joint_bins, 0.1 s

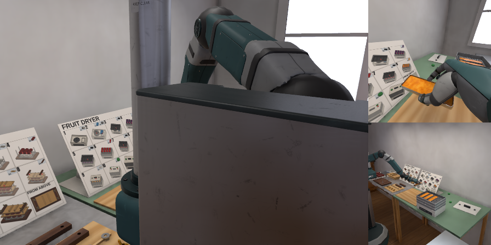R joints -54 61 84 -23 48, 464 621 192, -9 64 -77, 95 30 13, 26, tips 15 18 124, 16 74 125, 6 44 63. Torso joints 832. Base. Camera -322 -77 548, 78 58 -26, 60 -80 2

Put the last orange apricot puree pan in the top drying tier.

128 122 132 129 125 28 128 128 128 128 128 128 128 128 128 128 128 128 128
